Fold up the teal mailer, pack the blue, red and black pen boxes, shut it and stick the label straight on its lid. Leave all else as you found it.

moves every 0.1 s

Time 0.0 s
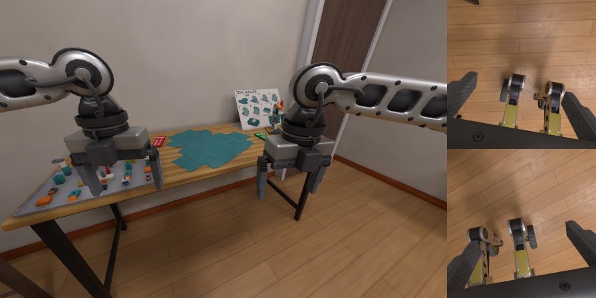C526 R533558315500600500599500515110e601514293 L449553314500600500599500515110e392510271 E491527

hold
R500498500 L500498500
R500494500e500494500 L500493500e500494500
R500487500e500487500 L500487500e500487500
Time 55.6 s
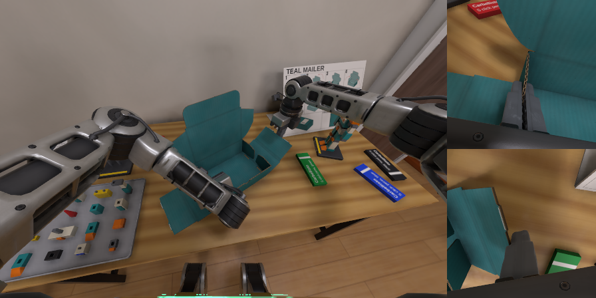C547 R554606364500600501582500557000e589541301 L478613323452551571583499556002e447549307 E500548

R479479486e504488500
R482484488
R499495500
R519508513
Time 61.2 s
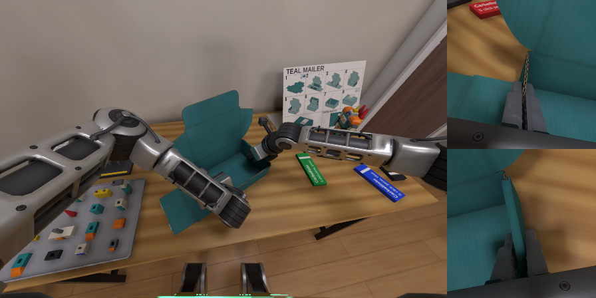C547 R527617350471587540582501557012e601552289 L477613323451550571582499558002e447549307 E500548

hold
R501499504501500500500
hold
hold
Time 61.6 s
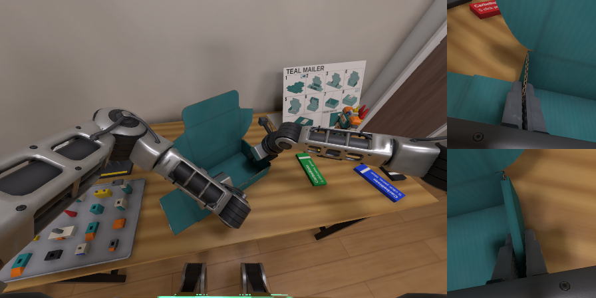C547 R527617350471587540582501557011e601552289 L477613323451551571582499558002e447549307 E500548

L500500500500500500500
hold
hold
hold
L500500500500500500500
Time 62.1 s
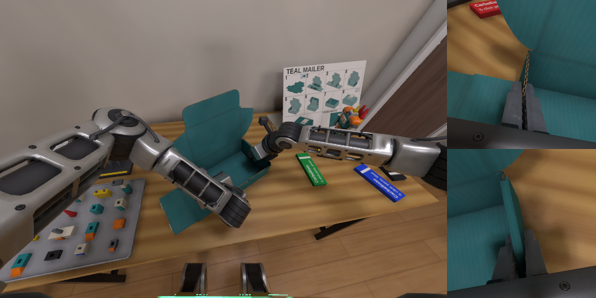C547 R527617351471586541582500557010e601552289 L478613323451551570581499558002e447549307 E500548

hold
hold
hold
R501501501 L500500500500500500534
R501508501
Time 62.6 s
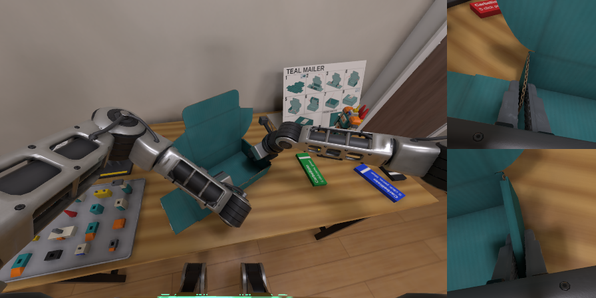C547 R527617351471586541582500557010e601552289 L478613323451552570581499558025e447549307 E500548

R500514500 L500499500501501501500
R500517499 L499492500502502503500e507490502
R500518498 L499483500501502503500e508478505
R499515499 L499473500e505469506
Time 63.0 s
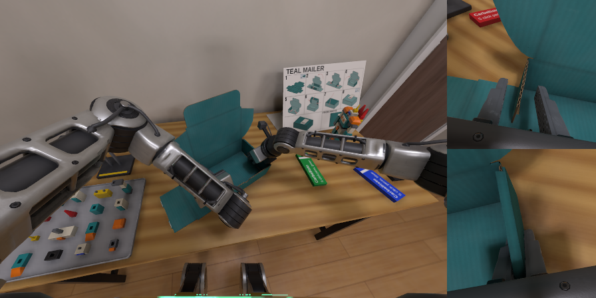C547 R527621351471586542582500557009e600554289 L477609323451549572583500556036e449544308 E500548

R500515498 L499469500e502467505
R500517499 L496476497497500498500e494475503
R499519499 L491489492492500495500
R499519499 L484503487487499491500
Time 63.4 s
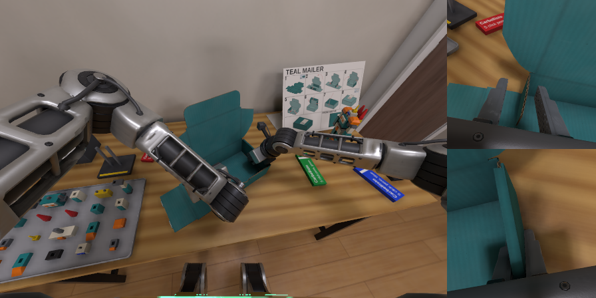C547 R527623352472587541582500557010e599554290 L474599320454557568583500556036e445534311 E500548

L480513482482499489500
L478517478480500488500
L478517478481500487500e448495491
L478516478481500487500
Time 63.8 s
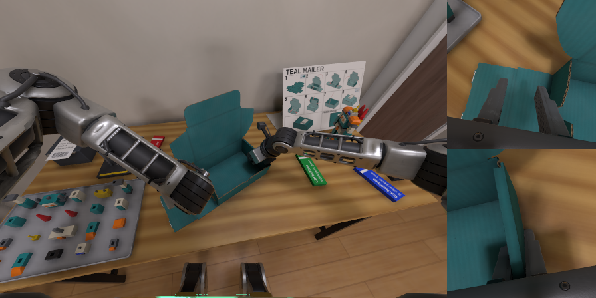C547 R527622352472587540582500557010e599554290 L465606310467582548583500556036e424532308 E500548

L479515477480500487500
L479515477480499487500
L479515477480499487464
L479515476480500487500
